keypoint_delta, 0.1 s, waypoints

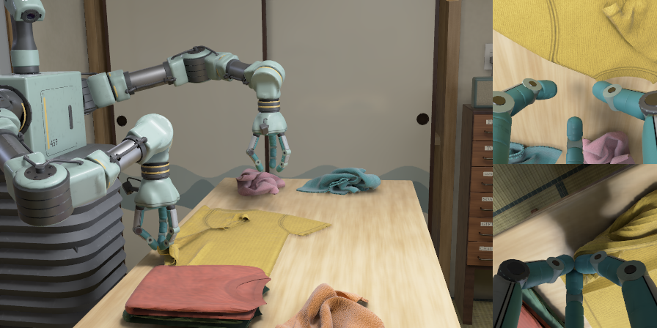R -199 422 1223, 0 100 0, 91 0 41, 2, tips 0 -10 143, 8 4 142, -8 4 142. L 57 331 1586, 1 100 0, -95 1 -32, 42, tips 0 29 146, 25 -14 146, -25 -15 146. Base. Camera 1290, -1 20 98, 100 3 0

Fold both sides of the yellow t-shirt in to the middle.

R475500504496500499504500502t500515491i480489486m520489485 L499500500496500499505500502t500500500i501499500m500500500 B500499500
